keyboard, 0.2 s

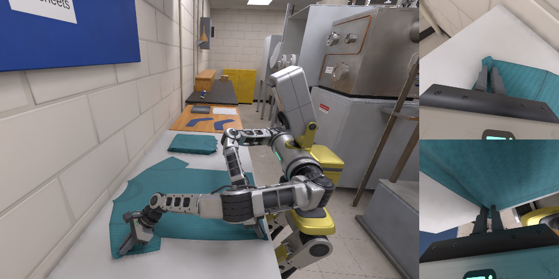R 225 634 536, 45 88 -16, 33 0 95, 11. L -280 633 454, -60 73 -33, -47 0 88, 10. Base. Camera 1501, 2 41 91, 100 -4 0

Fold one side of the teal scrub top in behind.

R> d2 w2 x4 L> a1 w3 i1 x3
